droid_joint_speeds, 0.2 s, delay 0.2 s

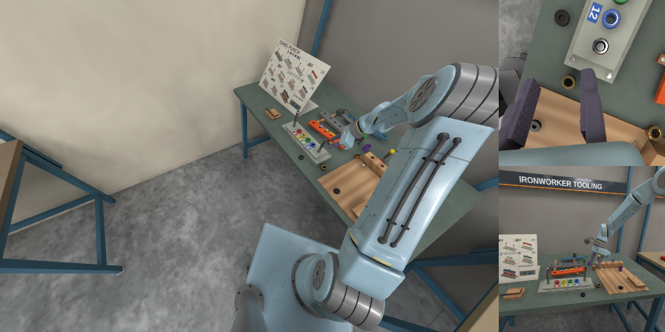R joints 3 38 -4 99 30 60 42, 600 42 154, 8 52 -85, 99 -14 1, 41. Torso joints 581. Camera 4 210 700, 51 20 -84, 36 -93 0

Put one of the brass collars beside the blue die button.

[0.19, 0.34, 0.14, 0.14, 0.43, -0.33, -0.46, 0.42, 0.001]
